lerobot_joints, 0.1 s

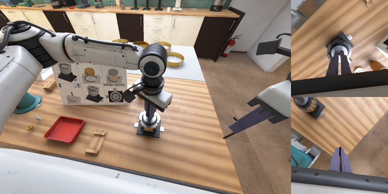R joints 115 62 -88 132 -65 100 -137, 303 -229 243, 1 0 -100, 50 -86 1, 4. L joints 97 21 -93 112 95 -87 -119, 361 31 134, 1 0 -100, 51 86 0, 8. Torso joints 350. Base. Head 10 50. Camera 146 13 514, 63 11 -77, 17 -98 0
{"right_j1.pos": 114.7, "right_j2.pos": 61.7, "right_j3.pos": -87.6, "right_j4.pos": 132.4, "right_j5.pos": -65.2, "right_j6.pos": 99.7, "right_j7.pos": -137.1, "right_grip.pos": 3, "left_j1.pos": 96.7, "left_j2.pos": 20.5, "left_j3.pos": -93.3, "left_j4.pos": 112.0, "left_j5.pos": 95.1, "left_j6.pos": -86.8, "left_j7.pos": -119.3, "left_grip.pos": 6, "t1.pos": 349.9, "forward.pos": 0.0, "left.pos": 0.0, "turn_left.pos": 0.0, "pan.pos": 10.0, "tilt.pos": 50.1}

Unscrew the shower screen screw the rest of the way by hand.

{"right_j1.pos": 115.1, "right_j2.pos": 61.6, "right_j3.pos": -87.3, "right_j4.pos": 132.0, "right_j5.pos": -64.6, "right_j6.pos": 100.0, "right_j7.pos": -137.2, "right_grip.pos": 0, "left_j1.pos": 98.6, "left_j2.pos": 20.2, "left_j3.pos": -94.8, "left_j4.pos": 111.8, "left_j5.pos": 96.6, "left_j6.pos": -85.6, "left_j7.pos": -90.1, "left_grip.pos": 0, "t1.pos": 346.3, "forward.pos": -0.1, "left.pos": 0.0, "turn_left.pos": 0.0, "pan.pos": 9.9, "tilt.pos": 49.9}
